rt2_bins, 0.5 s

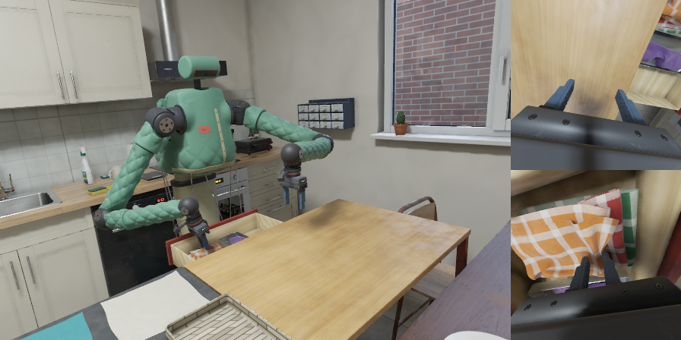R 449 -280 66, 2 24 -97, -100 0 -2, 24. L 764 -15 259, 0 0 -100, -100 0 0, 76. Base. Camera 1664 -899 707, -77 60 -23, 63 78 -8

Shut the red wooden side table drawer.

0 117 128 132 128 128 128 172 128 128 128 128 128 128 79 128 128 128
